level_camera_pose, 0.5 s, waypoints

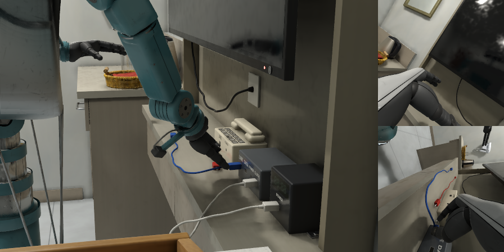R 76 361 1080, 68 73 7, -11 1 99, 9, tips 15 30 124, 15 64 125, 6 44 74. L -243 178 1595, 85 18 -49, -51 11 -85, 96, tips 15 12 123, 21 -106 124, 4 -106 125. Base. Camera 405, 0 25 97, 100 0 0
R519590520568573507489501599009t500500500i500500500m500500500 L439544649585518451449511415096t500500500i500500500m500500500 B500500500

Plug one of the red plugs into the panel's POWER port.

R519589520568573507489501599012t500499500i500501500
